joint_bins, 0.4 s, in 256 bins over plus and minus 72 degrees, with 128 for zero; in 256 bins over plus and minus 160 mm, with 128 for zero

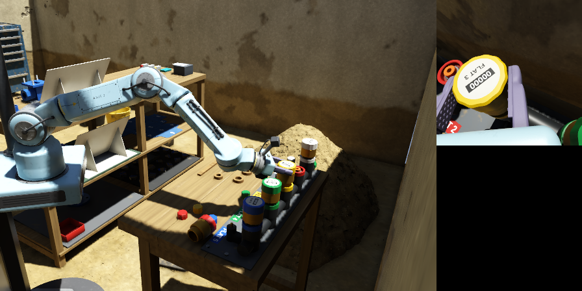R joints 12 65 -28 70 -21 -42 -121, 818 -314 152, 93 -19 -30, -20 -98 0, 56. Torso joints 584. Base. Camera 341 -1201 674, 25 88 -41, 97 -26 3

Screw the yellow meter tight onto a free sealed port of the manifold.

114 129 114 134 159 143 115 165 128 128 128 128
